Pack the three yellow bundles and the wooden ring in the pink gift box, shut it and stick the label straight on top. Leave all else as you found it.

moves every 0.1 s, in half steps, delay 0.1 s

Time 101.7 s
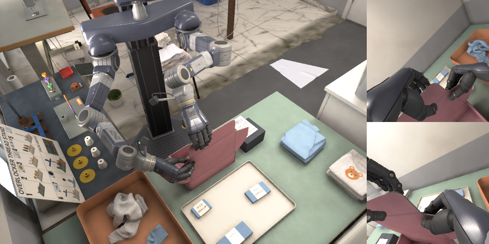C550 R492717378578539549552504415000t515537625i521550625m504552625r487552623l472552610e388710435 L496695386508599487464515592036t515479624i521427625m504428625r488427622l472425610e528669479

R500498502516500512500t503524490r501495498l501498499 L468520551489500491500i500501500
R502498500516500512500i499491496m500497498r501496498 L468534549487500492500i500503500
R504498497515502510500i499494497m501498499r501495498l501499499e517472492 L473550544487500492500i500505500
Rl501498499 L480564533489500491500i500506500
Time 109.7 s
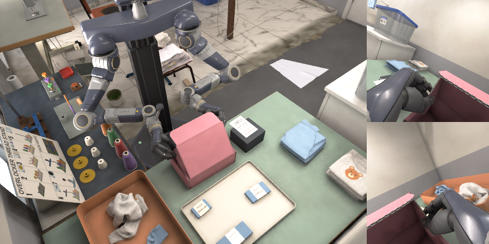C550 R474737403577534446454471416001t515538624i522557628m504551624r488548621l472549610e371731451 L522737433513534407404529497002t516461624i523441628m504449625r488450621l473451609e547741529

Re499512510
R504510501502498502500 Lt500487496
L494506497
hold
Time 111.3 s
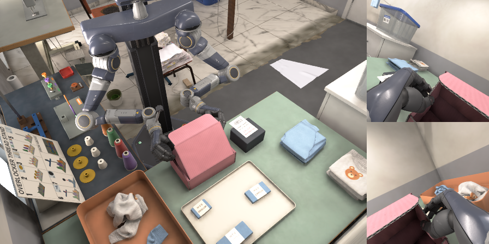C550 R473738403577532445454469417016t515531624i521565627m504559624r488556621l472558610e369736457 L522739433514531406404528496001t515462624i520443627m504449625r488450621l473451609e546742530

R498500500500500500500t500479500i500518499m500522501r500525501l500524499
Rt500488500m500514500r500517500e501490490
Rl501508498e500482484
Rl501503499e500478482
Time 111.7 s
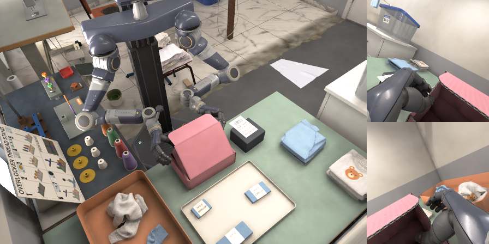C550 R473739403577533445454469417067t515505625i521588625m504587626r488587622l472589609e369736456 L522739433514532406404528496001t515462624i520443627m504449625r488450621l473451609e546742530

hold
hold
Lt501487495i500517493
hold
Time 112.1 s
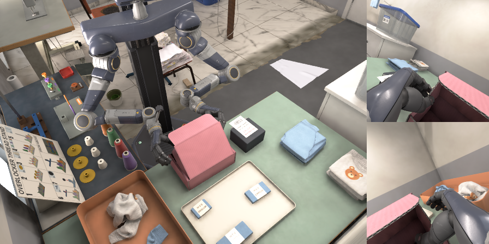C550 R473738403577533445454469417070t515504625i521589625m504589625r488590622l473592608e369733454 L522739433513532406404529496001t515462624i520443627m504449625r488450621l473451609e546742530

hold
R498498502503500504500 L498500502500498500500t501487496i498516494m500503498
R499496504508500511500 L498500502500496500500
R499494504513500519500 L498500502500494500500
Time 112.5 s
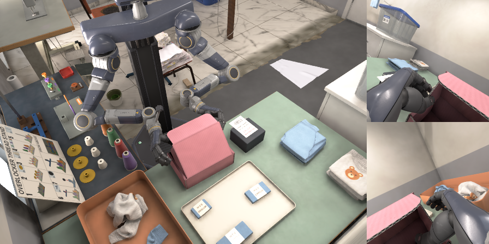C550 R473738403577534445454469417070t515504625i521589625m504589625r488590622l473592608e369733454 L522739433514532406404528495000t516462624i522444627m504450625r488450621l473451609e546742530

R497494506515500522500 L498500502500494500500e481516496
R486496528512500517500 L498500500502492500500e474522501
R468496551 L498500502502492500500e474520501
R444490538504498503500 L498500502500496498500e484512500
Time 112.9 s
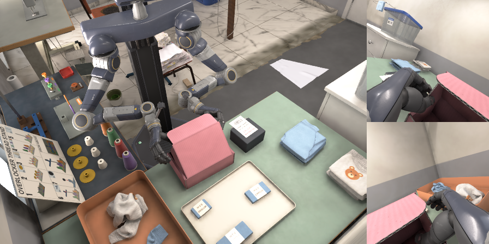C550 R471738406571549449458472414070t515504625i521589625m504589625r488590622l473592608e370729451 L522739433519533407405528490000t516462624i521445627m504451624r488450621l473451609e542745529

R426482506509492505500e414456523
R441464496512486513500e422428506
R474444505511482519500e461418481 L500500502500500500500
R511434521505480526500e502414453 L500500502t500487495i499515494m500501500
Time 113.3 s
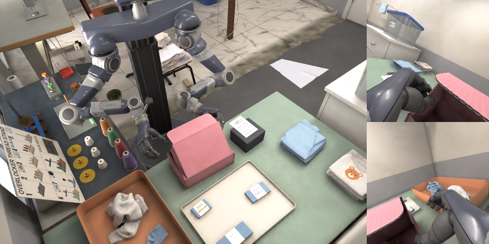C550 R459734410571555456464475410070t515504625i521589625m504589625r488590622l473592608e355721455 L522739433521532408405529489000t516462625i521445626m504451624r488450621l473451609e540746529

R534434530504480530500e532412437
R544440531502480530500e549416439
R546448530502480528500
R546458524502480528500
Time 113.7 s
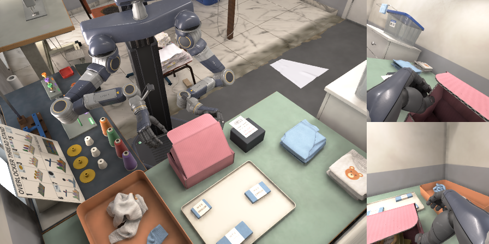C550 R464720415563571468483472405070t515504625i521589625m504589625r488590622l473592608e360703443 L522739433521532408405529488000t516462624i520446626m504451624r488450621l473451609e539747529

R547466520502478530500
R549472518502480530500e559434470
R550478516500480528500e560440478
R552484513500480528500e560450482
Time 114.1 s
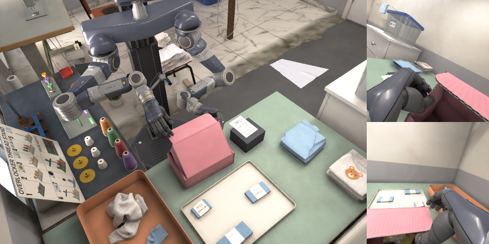C550 R473713420550584478504473404070t515504625i521589625m504589625r488590622l473592608e372688436 L522739433521532408405529488000t516462624i520446626m504451624r488450621l473451609e539747529

R554488511502480530500e565456486
R556490509502480530500e567460489 Lt499487496m501500500
R558494509500480528500e568466493
R560496508500480528500e572472497
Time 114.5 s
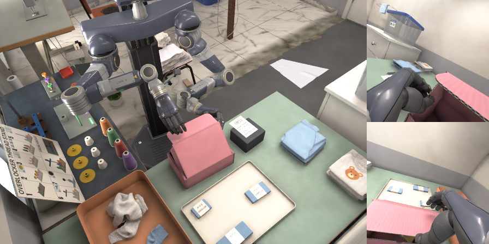C550 R485711422533593486525477406070t515504625i521589625m504589625r488590622l473592608e386678432 L522739433521532408405529488000t516462624i520446626m504451624r488450621l473451609e539746529

R562498508502478528500e573476501
R563498506504478528500
R565500506502480528500
R549510506501486520500
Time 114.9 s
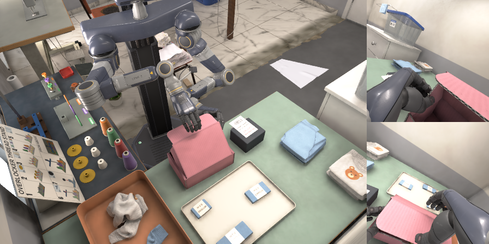C550 R498711424514599491544486411070t515504625i521589625m504589625r488590622l473592608e402672432 L522739433521532408405529488000t516462625i520446626m505451625r488450621l473451609e539747529

R527526505501492510500
R508524501
R500510500
hold
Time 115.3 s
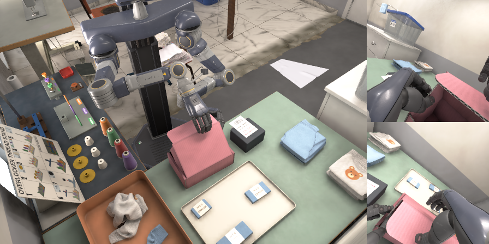C550 R505714425504600493551492415070t515504625i521589625m504589625r488590622l473592608e412673433 L522739433521532408405529488000t516462625i520446626m505451625r488450621l473451609e539747529

hold
R497502504500502500500 Lt499488496i500513495
R495506507500506500500 L498500502t499495498i500506498
R495508507498506500500 Lt500501500i500499500
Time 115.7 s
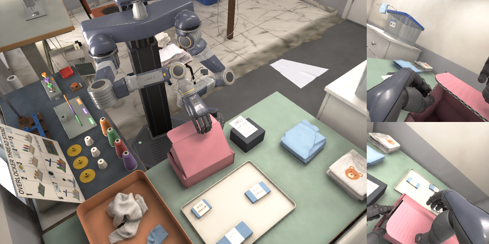C550 R505715424504600493551492414070t515504625i521589625m504589625r488590622l473592608e412673433 L522739433521532408405529488000t516462625i520446626m505451625r488450621l473451609e539747529

R495506507498506500500 L495500507t500502500i500498500m500498500r500498500l500498500
R495504505500504500500 L485496524t500503500i499497500m500496500r500496500l500496500e486514518
Re498494500 L479490543t500504500i499497500m500495500r500495500l500495500e480522535
L493484557502504502500t499508500i500487500m500488501r500491500l499486500
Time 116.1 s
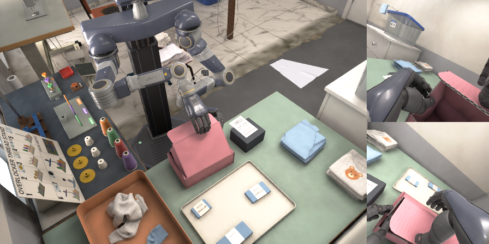C550 R504717425504600492547491412070t515504625i521589625m504589625r488590622l473592608e412674433 L521739436521533408405529489004t516465625i520443627m505449624r488448621l473450609e538748531

L514478563508508503500i501490499m500487501r500491500l499484500
L545474551515516506500i501494499r500490501l500489500
L567470532521522507500i501500499r500493501l501494500
L567466501523526503500e568428560
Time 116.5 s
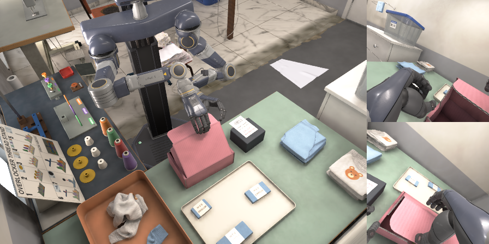C550 R504717426504600492547491412070t515504625i521589625m504589625r488590622l473592608e412673433 L524735447514539409404527497023t515472625i520433626m505435625r488437621l472434609e545744543

L557460472520530501500l500498500e558426531
L549460455520530501500e556424513
L544464450518530500500e553416503
L541470446518532500500e550408496
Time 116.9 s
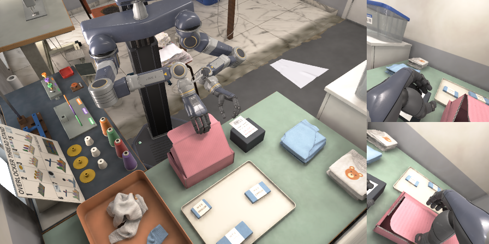C550 R504717426504600492547491412070t515504625i521589625m504589625r488590622l473592608e412673433 L537728443494553416405523521024t515473625i521434625m505434626r488433622l473431610e558728552

Rt499500499 L539474442518532502500e545406488
L530480438516532502500e538408479
L522490435516532502500e528412464
L513500430516532502500m499500500e522414455
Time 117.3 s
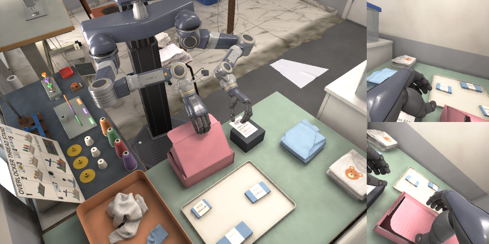C550 R504717426504600492547491412070t515504624i521589625m504589625r488590622l473592608e412673433 L544723431475564427413518546024t515473625i521434625m505434626r488433622l472431610e568708550

L502508425514534502500e512420436
Rt500500501 L490520421512534502500e505430427
L479532418512534502500
L467540418510532501500
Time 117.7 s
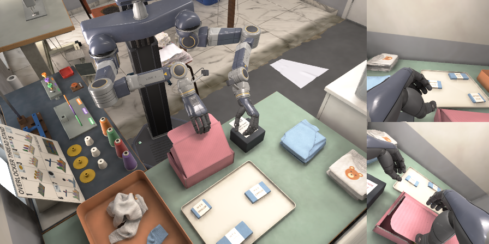C550 R504717426504600492547491412070t515504624i521589625m504589625r488590622l473592608e412672433 L544725416457570444428510568024t515473625i521434625m504434626r488433622l472431610e571691538

L457544417510532499500
L447552420510532499500
L440554423508532501500
L437558432508530501500
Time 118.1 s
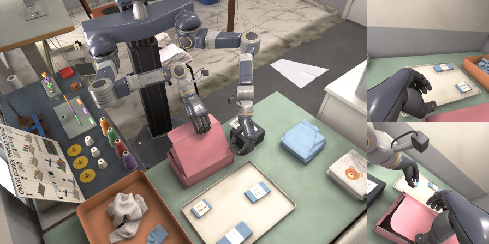C550 R504717425504600492547491412070t515504625i521589625m504589625r488590622l473592608e412673433 L536735399445574461447504584024t515473625i521434625m504434626r488433622l472431610e566690518

L438558442508526499500
L449552462504518497500e456536441
R498502500 L461546483502508498500e472522467
R498518502494500497500t500500499 L473542495
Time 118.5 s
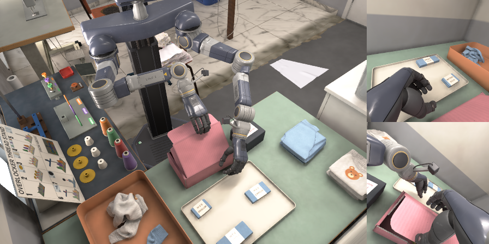C550 R504717425504600492547491412070t515504625i521589625m504589625r488590622l473592608e412673433 L523747387439575476464500593024t515473625i521434625m504434626r488433622l472431610e556703502

R498536502487500494500 L480536501
R499546496483500490500 L486522502
R505546491480500488500
R508550485e504524497
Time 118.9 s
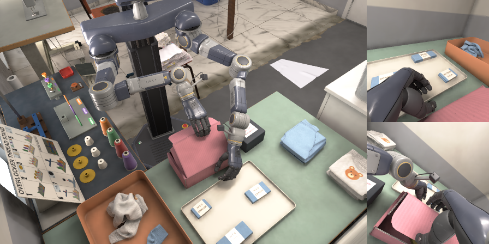C550 R504722425507599486547485413069t515505624i521589625m504589625r488590622l473592608e411676433 L519754387439576477464499593024t515473625i521434625m504434626r488433622l472431610e554706500

R511550478500500500500
R511542476513500508500t501501501
R510532481519500510500
R503528492506500501500i500499500
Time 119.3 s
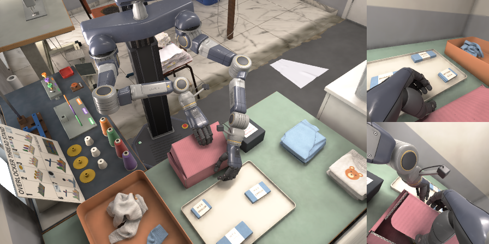C550 R506733421508598484547482413073t515502624i521590625m504590625r488590622l473592608e413681432 L519754387439576477464500593024t515473625i521434625m504434626r488433622l472431610e554706500

R495528505489500493500t501505501
R488530518487500492500t500505501i500498500r499497500l500498501e496512499
R487530522491500495500t500509501i500496501m500498501r499494500l500494501
R490522517t500510501i500494501m500495500r500498500l500495501
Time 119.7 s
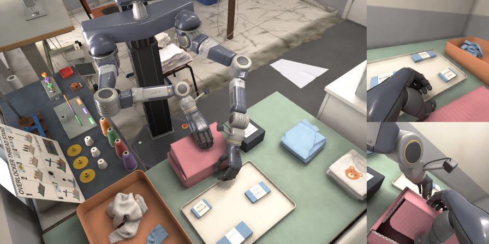C550 R507737420509598482546480414075t515500624i521590625m504591625r488590622l473592608e413684432 L519754387439576477464499593024t515473625i521434625m504434626r488433622l472431610e554706500

R493512509i500493501l500497500
Rt500508500i500493500l499502499
Rm500493500l499503498
R497504504
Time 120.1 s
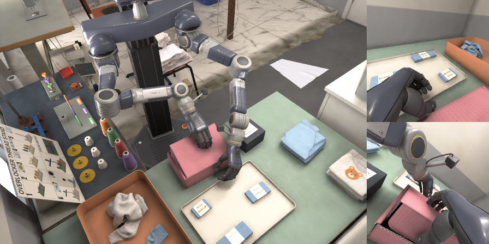C550 R506740422511597479546476415075t515502624i521591625m504593625r488588622l474582611e413685432 L519754386439576477464499593024t515473625i521434625m504434626r488433622l472431610e554706500

hold
R497506506506500503500t500504500i500497500m500497500l499502499 L498498502
R495508509511500507500t500500501i500501500m500501500r500501500l500501500
R494510513519500510500t500498500i500502500m500502500r500502500l500502500
R494512513526500513500
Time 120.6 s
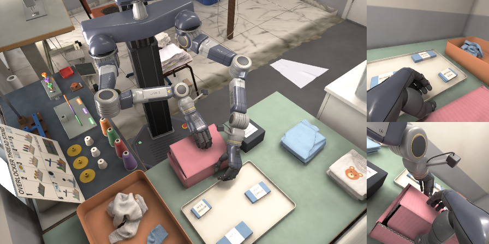C550 R505741423510598481546478414076t515501624i521592625m504593625r488588622l474582611e413685432 L519754387439576477464499593024t515473625i521434625m504434626r488433622l472431610e554706500

R495514511528498516500 L506492503
R497516506530498516500e510502503 L521478507e502500500
R499514504526500513500 L540458515e516486516
R499510504519500510500m500495501 L558442525e525478525
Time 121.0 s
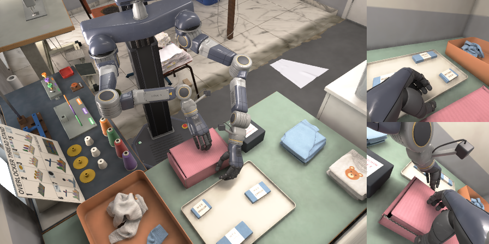C550 R504744425499600500548501412081t515500624i521593625m504598625r488590622l474582611e414685432 L521752387439576477464499593024t515473625i521434625m504434626r488433622l472431610e554706501

R499506504513500506500 L558436541497498494500e536466542
Rm501495501 L544436559496492484500
R497492506504500501500m501494501 L526444575497488474500
R497472506 L511452587496486470500
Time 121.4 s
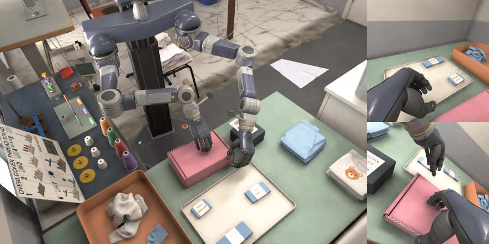C550 R504745425495599509547510413080t515500624i521593625m504597625r488590622l474582611e415686433 L532741393442577475463502593024t515473625i521434625m504434626r488433622l472431610e563697511

R493454493500496500500i500501500m500497500r500503500l499505499 L502460593494486469500
R481450478500490500500m499501500r500504500l499509498e473478495 L494466596494488469500
R476462471500482498500l499509497e461486493 L490474594494490471500
R478478473499472496500i500499500l499507498e461500493 L488482590494490469500
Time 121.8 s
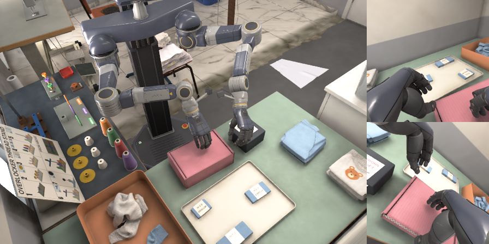C550 R503737423494599510550512414077t515500624i521594625m505592626r488593622l473587610e413683432 L536731414467588465455517587024t515473625i521434625m504434626r488433622l472431610e569677528

R483492476497468496500l499506498e457510494 L489490588494490469500
R481496476497466496500e461514495 L491500586492490469500
R479496475497466496500e463512497 L493510584490488469500
R478498471497466496500 L494522581490486469500
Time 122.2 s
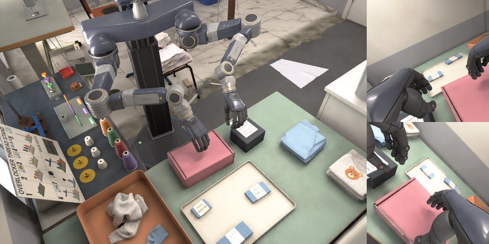C550 R499734417494600507569509428078t515500624i521593625m504593626r488594622l473594608e404684431 L536729434491591459454533582024t515473625i521434625m504434626r488433622l472431610e571678542

R476498467497466496500 L498534577490486471500
R476498467499466496500 L503544572490484471500e498572531
R476500467499466496500 L511554567488482473500e492578531
R474500467497466496500 L514562561488482473500e487580528
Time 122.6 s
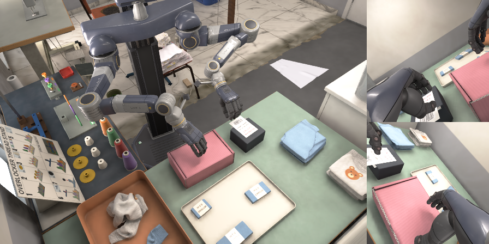C550 R494734410495600505585507448078t515500624i521593625m504593626r488594622l472595607e396687431 L537736450516586452455550574024t515473625i521434625m504434626r488433622l472431610e571692551

R474502469497464496500 L515562551489484477500e484570518
R476498467497464496500 L511546537492488483500
R476500467497466496500 L507528521495492491500
R476500467497466496500 L503512510
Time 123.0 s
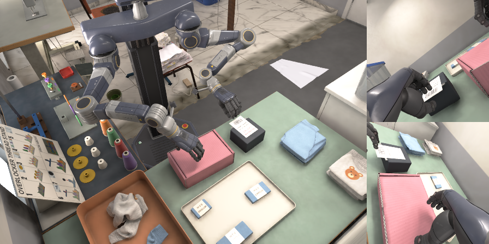C550 R489734403497600503596504472078t515500624i521593625m504593626r488594622l472595607e392692431 L541748461535578448456563564024t515473625i521434625m504434626r488433622l472431610e568706556

R474500467498466498500 L500502502500498498500
R476498469498466498500
R478500473497470496500
R483500480498478498500
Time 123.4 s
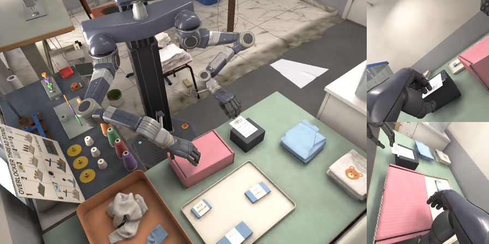C550 R484734395499600501600501496078t515500624i521593625m504593626r488594622l472595607e393696431 L542749462537577448456564562024t515473625i521434625m504434626r488433622l472431610e567708557

R489498489498486500500
R496498497
hold
hold
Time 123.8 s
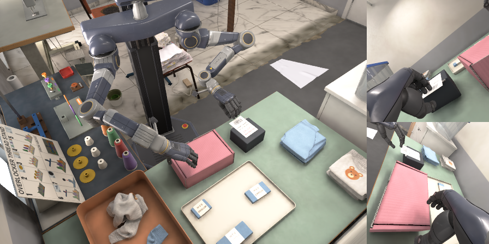C550 R482734392500600500600500508078t515500624i521593625m504593626r488594622l472595607e395697431 L542749462537577448456564562024t515473625i521434625m504434626r488433622l472431610e567708557

hold
hold
L507500489
L515502476
L518498471
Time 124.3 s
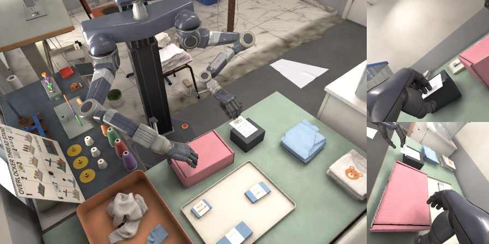C550 R482734392500600500600500508078t515500624i521593625m504593626r488594622l472595607e395697431 L543749460538577448456564562024t515473625i521434625m504434626r488433622l472431610e567708556

L517494476
L512488484
L505482491
L500486498
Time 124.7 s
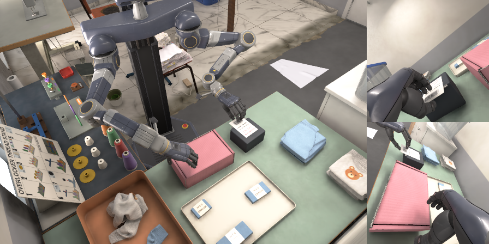C550 R482734392500600500600501508078t515500624i521593625m504593626r488594622l472595607e395697431 L546748455537577448455564562024t515473625i521434625m504434626r488433622l472431610e568707554

hold
hold
hold
Lt500494500i500505500m500506500r500505500l500505500
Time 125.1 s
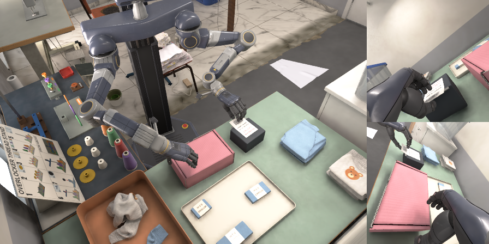C550 R482734392500600500600500508078t515500624i521593625m504593626r488594622l472595607e395697431 L546747455537577448456564562024t515473625i521434625m504434626r488433622l472431610e568706554

hold
Lt500494500i500505500m500506500r500505500l500506500
Lt500495500i500505500m500506500r500505500l500506500
Lt500495500i500505500m500506500r500505500l500506500
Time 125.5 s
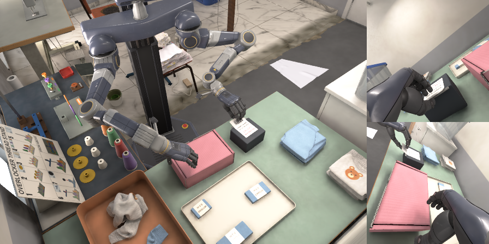C550 R482734392500600500600500508078t515500624i521593625m504593626r488594622l472595607e395697431 L546747455537577448456564562012t515467625i521439625m504441626r488439622l472437610e568706554

Lt500495500i500505500m500506500r500506500l500506500
Lt500495500i500505500m500506500r500506500l500506500
Lt500494500i500505500r500506500l500505500
Lt500497499i500501500m501502499r500507500l500506500
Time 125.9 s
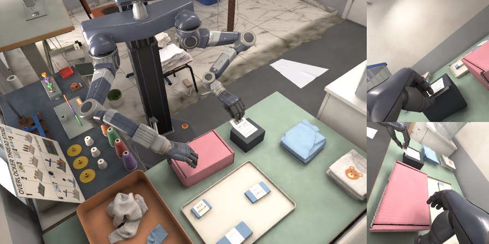C550 R482734392500600500600500508078t515500624i521593625m504593626r488594622l472595607e395697431 L546747455537577448456564562001t515462625i521445626m503447627r488446622l472445610e568706554

Lt501493497i500502498m501503497
L500500500t501492496i500503498m501504497r500502499
Lt501490497i500503499m500505498r500503499l501502499
hold
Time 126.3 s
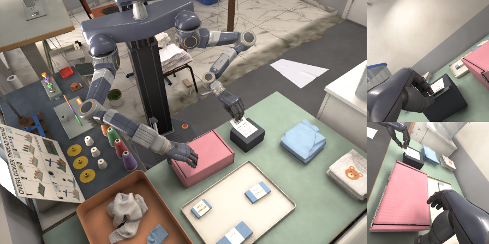C550 R482734392500600500600500508078t515500624i521593625m504593626r488594622l472595607e395697431 L546747455538577448456564562000t515461624i521447625m504447625r487449622l472450610e568706554

Rt500509500i500490500m500492499r500492500l500492502 L500490498r501502499e503490492
Rt500513500i500486500m500488499r500488500l500489502 L505474493r501503499e505480489
Rt500512500i500487500m500488500r500488500l500489501 L508456487e507474493
Rt500511500i500488500m500488500r500488500l500488500 L510446485e505472491
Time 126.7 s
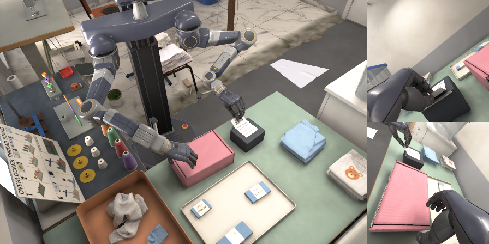C550 R482734392500600500600500508058t515510624i521582625m504583625r488584622l473585609e395696431 L547743454538577448456564562000t515459624i521447625m504448626r488451622l473451609e569704553

Rt500510500i500488500m500488500r500488500l500488500 L512440482e507464491
Rt500509500i500490500m500488500r500488500l500489500 L512438482500500500500e507458489
Rt500509500i500496500m500495500r500495500l500495500 L504432483e506458483
Rt500503500i500497500m500496500r500496500l500497500 L492428485t500494498i500504499e505462477
